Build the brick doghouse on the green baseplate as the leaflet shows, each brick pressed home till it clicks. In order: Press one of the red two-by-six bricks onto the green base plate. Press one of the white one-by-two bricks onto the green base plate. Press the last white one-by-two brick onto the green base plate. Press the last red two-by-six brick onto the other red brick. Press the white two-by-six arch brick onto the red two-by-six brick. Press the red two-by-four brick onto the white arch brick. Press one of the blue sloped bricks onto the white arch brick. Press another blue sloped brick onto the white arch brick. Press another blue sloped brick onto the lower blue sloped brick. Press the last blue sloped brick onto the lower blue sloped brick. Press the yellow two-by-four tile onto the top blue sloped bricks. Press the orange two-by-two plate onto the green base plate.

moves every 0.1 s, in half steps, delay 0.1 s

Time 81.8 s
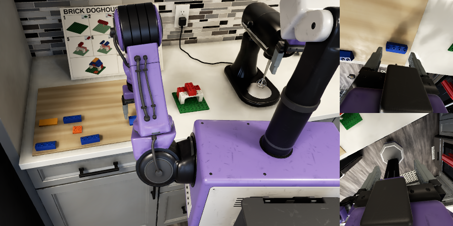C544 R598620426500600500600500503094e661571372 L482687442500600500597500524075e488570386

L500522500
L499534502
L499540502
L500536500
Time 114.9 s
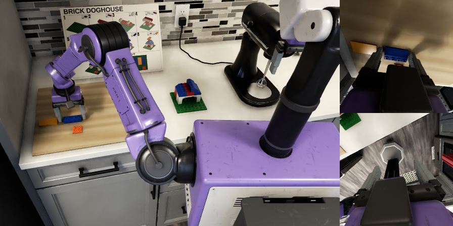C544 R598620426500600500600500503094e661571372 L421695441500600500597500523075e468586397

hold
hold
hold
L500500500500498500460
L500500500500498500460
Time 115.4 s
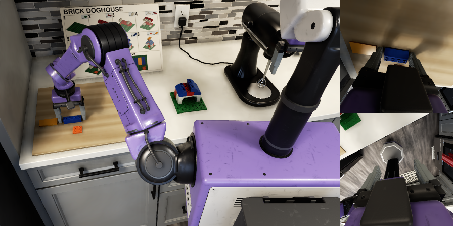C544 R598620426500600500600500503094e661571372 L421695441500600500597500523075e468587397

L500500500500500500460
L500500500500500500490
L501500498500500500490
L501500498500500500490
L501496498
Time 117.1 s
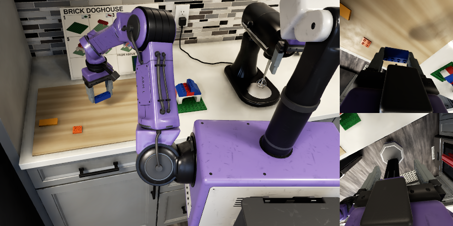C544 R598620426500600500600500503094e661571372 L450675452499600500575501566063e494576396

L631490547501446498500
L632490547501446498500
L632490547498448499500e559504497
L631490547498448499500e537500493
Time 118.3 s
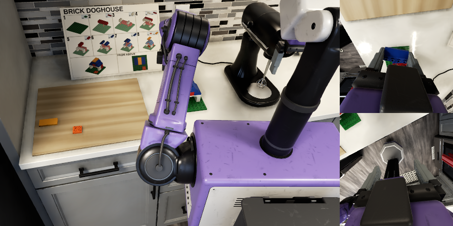C544 R598620426500600500600500503094e661571372 L514670475499600499496501600063e515580399

L591516532503460499500e504530529
L567524523501470498500e501528527
L540530514501480498500e499522521
L519532507e499516515
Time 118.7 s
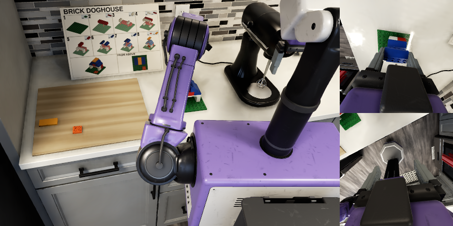C544 R598620426500600500600500503094e661572372 L525673479499600500479500598063e515583403

L505532503
L500530500
L500524500
L500518500
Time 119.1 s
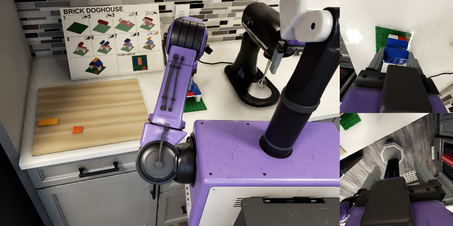C544 R598620426500600500600500503094e661572372 L527678480500600500476500597063e515586405

L500514500
L500512500
hold
hold
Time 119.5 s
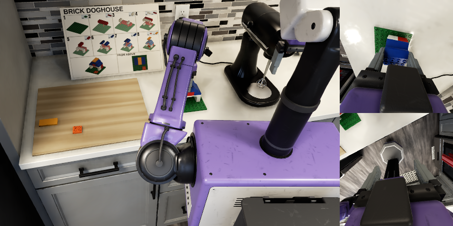C544 R598620426500600500600500503094e661572372 L527680480500600500476500597063e516587406

hold
hold
L503502499
L507504499
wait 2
L502512501
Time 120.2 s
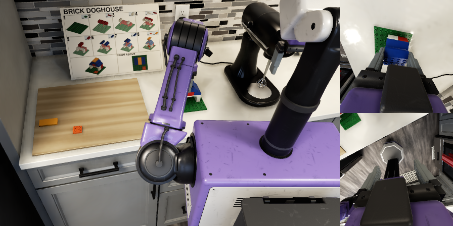C544 R598620426500600500600500503094e661572372 L527680480500600501476499597063e516587406

L500520500
L498530499
L498538499
hold
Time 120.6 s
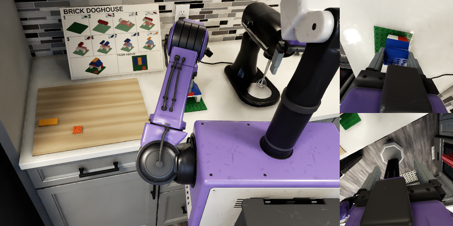C544 R598619425500600500600500503094e661571372 L527681480500600501476499597063e516588406

L498530499
L498518499
L498504499
L498502499
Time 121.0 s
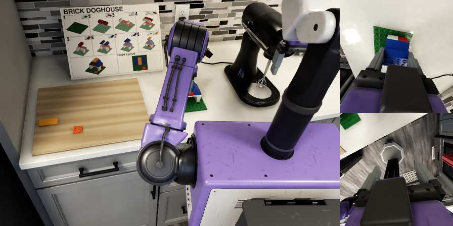C544 R598620425500600500600500503094e661572372 L527681480500600501476499597063e516587406

hold
hold
hold
L498500499497500501512
L498496499
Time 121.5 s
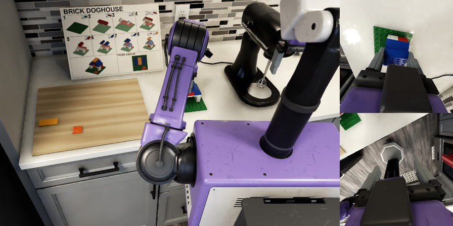C544 R598620426500600500600500503094e661572372 L527681480500600501476499597063e516587406

L498482499
L494464499
L469450490
L435448478
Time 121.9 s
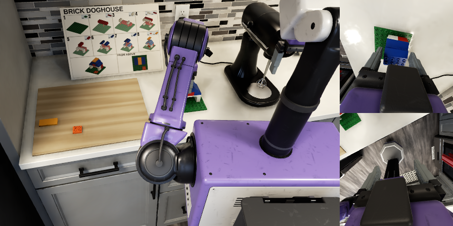C544 R598620426500600500600500503094e661571372 L527678479499600500476500597075e516585405

L399460465
L377476457
L364492451
L360502449
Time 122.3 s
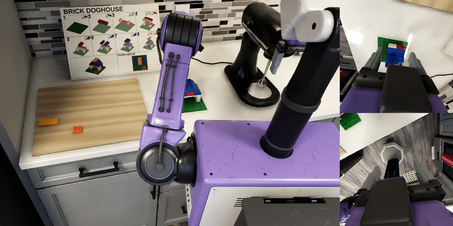C544 R598620426500600500600500503094e661572372 L512672474499600500476500597075e507578399

L359508448e423474472
L359512448500502500500
L358512450
L358514450
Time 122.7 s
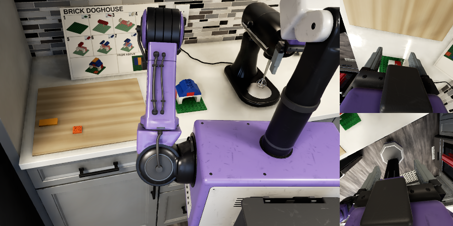C544 R598620426500600500600500503094e661572372 L490673467500600500476500597075e495574395

L359514448
L359514448
L359514448
L358514450
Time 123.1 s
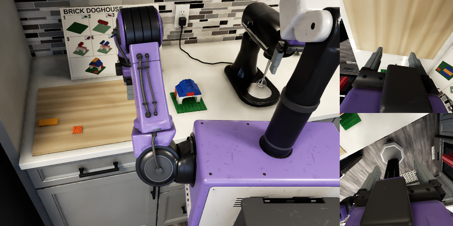C544 R598620426500600500600500503094e661572372 L470675460500600501477499597075e487574392

L358514450
L358514450e421518476
L356514449
L358514450
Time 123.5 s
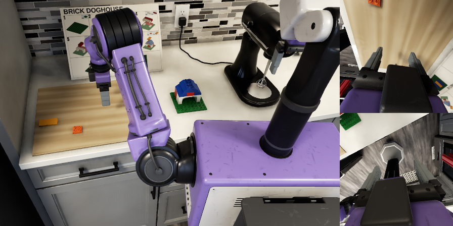C544 R598620426500600500600500503094e661572372 L445677451500600500477500597075e472576387

L359516448
L359518448
L360520449
L364524451
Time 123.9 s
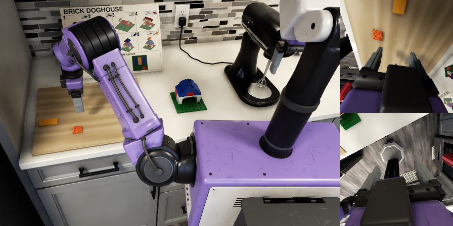C544 R598620426500600500600500503094e661572372 L423680444500600500477500597075e461581384

L377528455
L394530463e442552488
L424530473500502500500e455544492
L450528483e469534496
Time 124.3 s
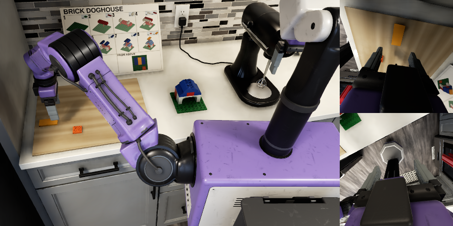C544 R598620426500600500600500503094e661572372 L404684437500600500477500597075e452589382

L474520490e484520501
L488510497499500502500e493510501
hold
hold
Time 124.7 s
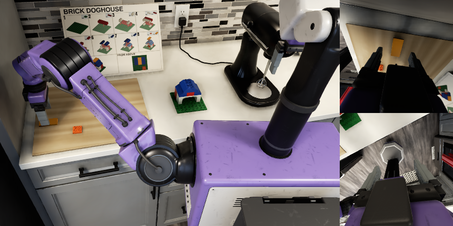C544 R598620426500600500600500503094e661572372 L400687435500600500478500597075e450591382

hold
hold
L500506500500500500468
L500510500
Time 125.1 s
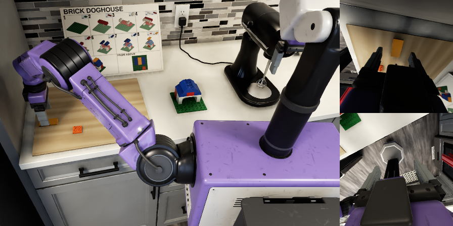C544 R598620426500600500600500503094e661572372 L400687435500600500477500597061e450591382

L500518500
L500524500
L500532500
L500538500
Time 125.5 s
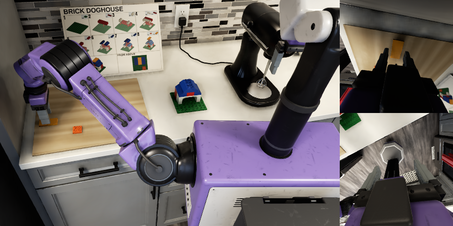C544 R598620426500600500600500503094e661572372 L400691436500600500478500597043e449593383

L500534500
L500526500
hold
hold
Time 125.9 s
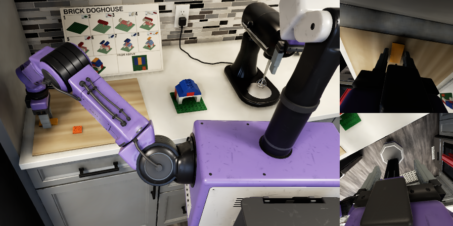C544 R598620426500600500600500503094e661572372 L400696435500600500477500597043e448595384

hold
hold
L500500500500500500460
L500500500500500500460
L500500500500500500490
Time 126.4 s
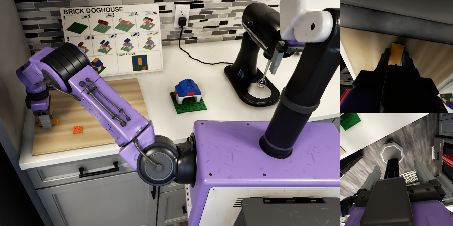C544 R598620426500600500600500503094e661572372 L400696435500600500477500597031e448595384

L500500500500500500490
L500500500500500500490
hold
L500490500
L500472500
L512446503500506500500
L531418510500516500500
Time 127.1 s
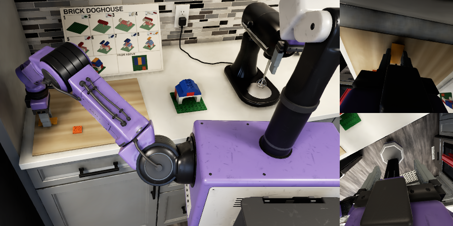C544 R597620426500600500600500503094e661572372 L400693436500600500478500598031e449594383

L561408520500528500500
L594416531500538500500
L619436539498544499500e549442486
L636454545498546499500e548450492
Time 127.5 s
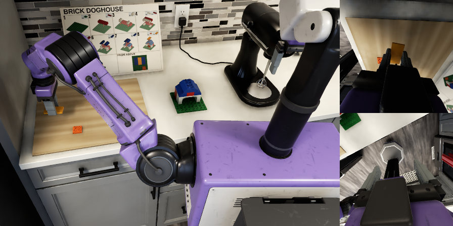C544 R598620426500600500600500503094e661572372 L412680440499600500495500600031e456584381

L641468547498548499500
L646476547499548497500
L648482548501548498500
L649486549501548498500
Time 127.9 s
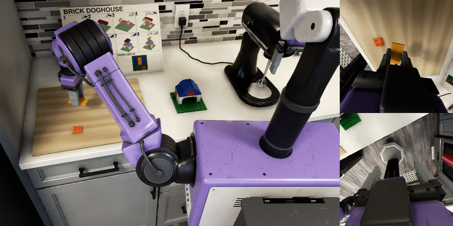C544 R598620426500600500600500503094e661572372 L434675447500600500521500598031e463578381

L649488549500548500500
L649490549498548499500e542488522
L648490548498548499500
L647490550501548498500
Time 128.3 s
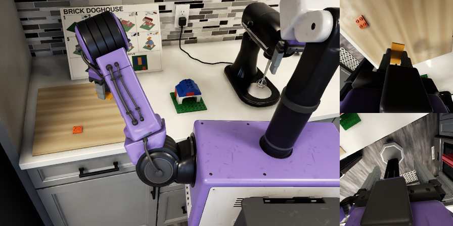C544 R598620426500600500600500503094e661572372 L457673455499600499545501589031e471575385

L647490550501548498500
L649490549501548498500
L649490549501548498500
L649490551501548498500
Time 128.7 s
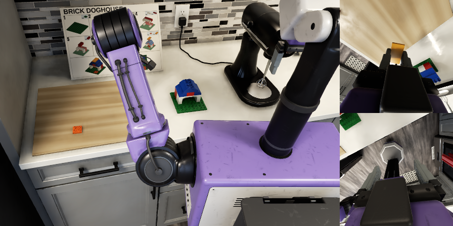C544 R598620426500600500600500503094e661572372 L480672463499600500566501575031e479575390

L649492551501548498500e550516544
L648492548500548500500e553522547
L648494548500548500500
L648496548500548500500
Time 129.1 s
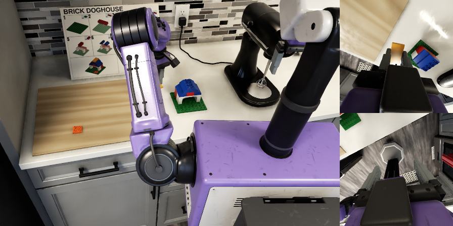C544 R598620426500600500600500503094e661572372 L502670470499600500583501555031e488578397

L643500548501546498500
L637504547501544498500
L618512541501538498500
L592520530501532498500
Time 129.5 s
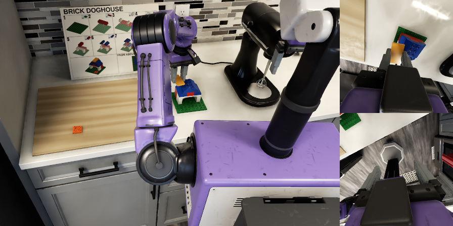C544 R598620426500600500600500503094e661572372 L524671478499600500594501533031e498584405

L559526519501522498500
L532526511
L513522506
L504518502
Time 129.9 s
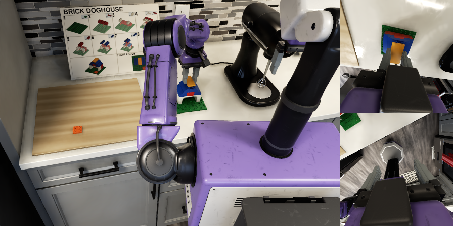C544 R598620426500600500600500503094e661572372 L532675480500600500597500524031e502588408

L500514500
hold
hold
hold
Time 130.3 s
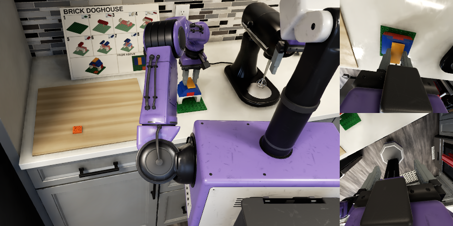C544 R598620426500600500600500503094e661572372 L532676480500600500597500524031e502588409

hold
L498504504
L497504507
hold
L496506505
L497512501
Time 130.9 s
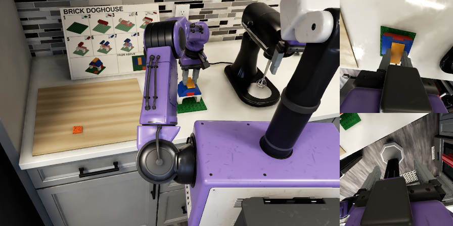C544 R598620426500600500600500503094e661572372 L531676481500600500597500524031e502589409

L498522499
L499530497
L499538497
L499540497
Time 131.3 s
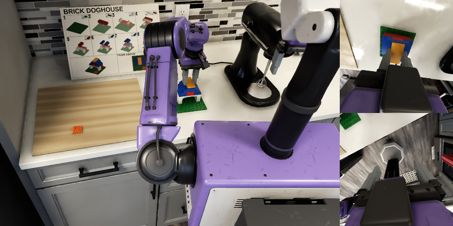C544 R598619425500600500600500503094e661572372 L531676481500600501597500524031e502589409

L499532497
L499518497
L499506497
L499502497
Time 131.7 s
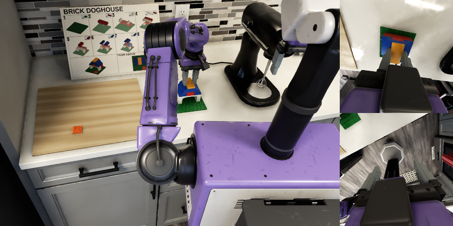C544 R598620425500600500600500503094e661572372 L531677481500600501597500524031e502589409

hold
hold
hold
hold
L499500497497502501511
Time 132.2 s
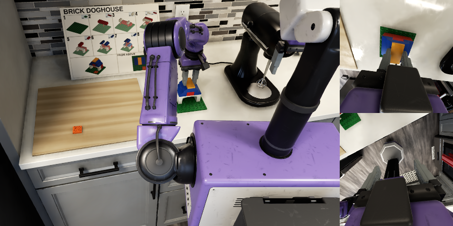C544 R598620426500600500600500503094e661572372 L531677481500600501597500524031e502589409

L499498497
L498482499
L489466495e485486490
L458460478
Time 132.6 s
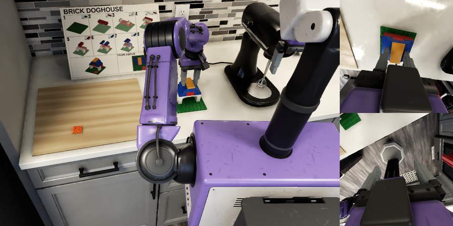C544 R598620426500600500600500503094e661572372 L531676481500600500597500524042e502588408

L422466459
L390480443
L372492435
L365504429498502499500
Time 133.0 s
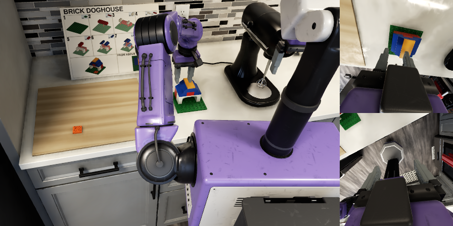C544 R598620426500600500600500503094e661572372 L520671475500600501597500524042e492581401

L363512428e406472437
L363516428e406480437
L363518428e408488437
L363518426499502502500
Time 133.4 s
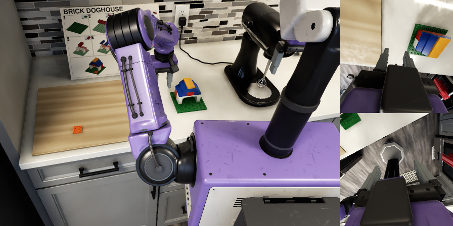C544 R598620426500600500600500503094e661572372 L498673464500600500597500523042e477577392

L363520426
L363518426
L363520428498502499500e423508428
L363520428e424514426
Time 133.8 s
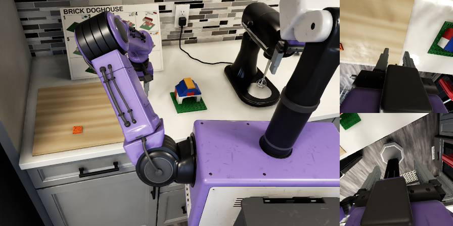C544 R598620426500600500600500503094e661572372 L477675453500600501598500522042e465576381

L363520428e428520428
L362520428499502502500e435522427
L362522428e444522431
L363526428499502502500e471508449
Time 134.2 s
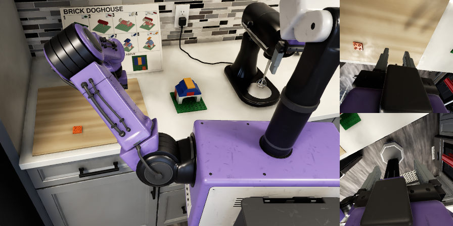C544 R598620426500600500600500503094e661572372 L456678442501600501598499521042e454580369

L367528430e494496471
L380532436e502494487
L397532447499502502500e498500495
L426532460e495506502
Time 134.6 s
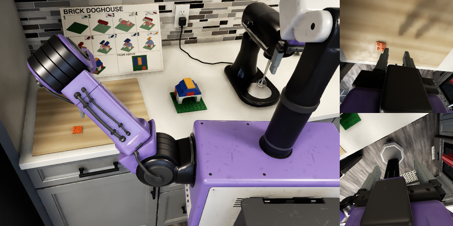C544 R598620426500600500600500503094e661571372 L436683432501600500598499520042e452580365

L450530474e496508509
L474522485
hold
hold
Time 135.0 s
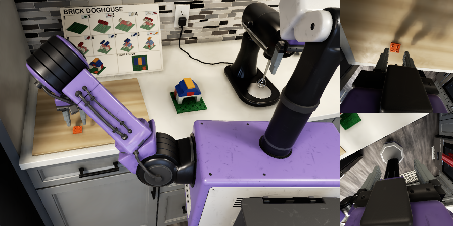C544 R597620426500600500600500503094e661572372 L428687428501600500598499519042e452581366

hold
hold
hold
L500510500500500500488
L499520502e502502519
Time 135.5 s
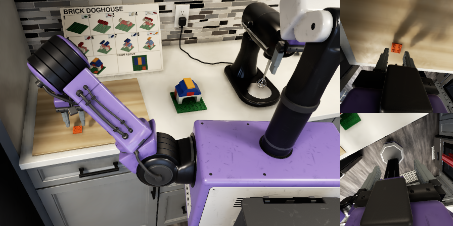C544 R598620426500600500600500503094e661572372 L428687428500600500598500519042e452581366

L500530500e508502530
L500536500e513502537
L500532500e512502535
L500526500e509502527
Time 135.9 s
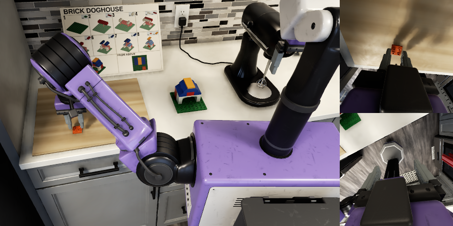C544 R598620426500600500600500503094e661572372 L428692428500600500598500519030e453581371

hold
hold
hold
hold
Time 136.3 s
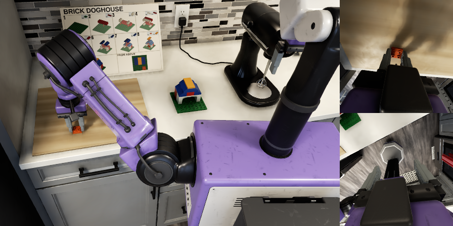C544 R598620426500600500600500503094e661571372 L428694428500600500598500519030e454581373

L500500500500500500470
hold
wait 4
L502498501
L502484501
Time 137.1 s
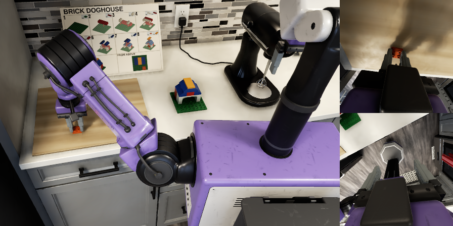C544 R598620426500600500600500503094e661571372 L428694428500600500598500519025e454581373

L504464502e520480494
L514434504e549460499
L529412509e579444506
L561410520500498500500e596440512
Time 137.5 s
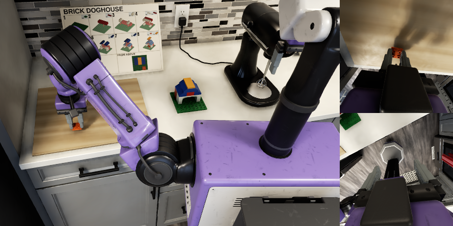C544 R597620426500600500600500503094e661572372 L429687428500600500598500519025e460576372

L592422530
L616442540
L628458543498498499500
L634470544
